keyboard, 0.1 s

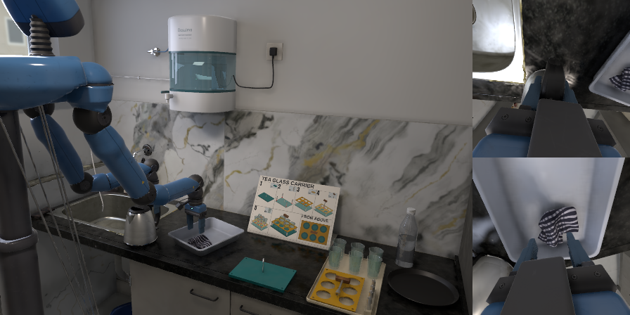R -172 721 1574, 1 100 1, 79 0 -61, 60. L -398 683 1698, 0 100 0, 86 0 -51, 39. Base. Camera 810, 0 23 97, 100 -2 0

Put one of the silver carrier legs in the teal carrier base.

R> a1 r12 s1 L> d5 s4 e4 x10
